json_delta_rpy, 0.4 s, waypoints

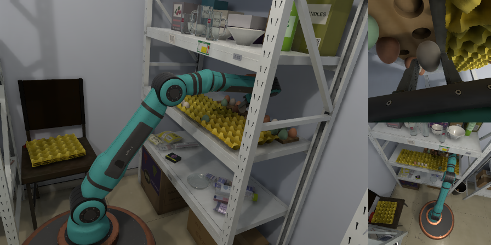R 401 -816 977, 68 19 -71, -27 96 0, 40. Base. Camera -827 -140 1410, 89 -24 -39, -22 -97 10

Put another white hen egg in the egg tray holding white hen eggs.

{"arm": {"position": {"x": 17.7, "y": 163.8, "z": 25.4}, "rotation": {"roll": 0.0, "pitch": -0.1, "yaw": 0.0}, "grip": 0.35}, "base": {"forward": -0.2, "left": 0.0, "turn_left": 0.0}}
